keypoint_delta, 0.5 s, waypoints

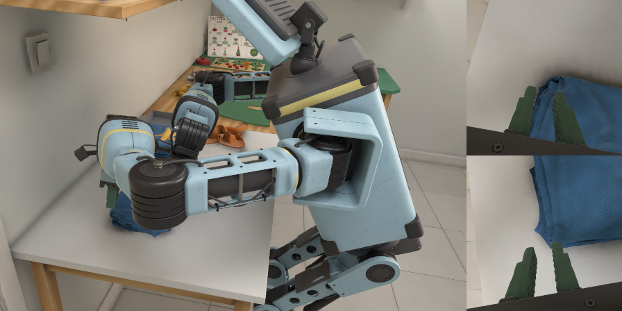R -127 591 778, -29 95 -9, 0 10 100, 20. L -267 590 773, -17 99 -1, -1 0 100, 23. Base. Camera 691, 4 49 87, 100 -9 0

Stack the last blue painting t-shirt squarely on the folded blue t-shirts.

R501499503499500497499501497 L501499502499501499499501499 B498440499
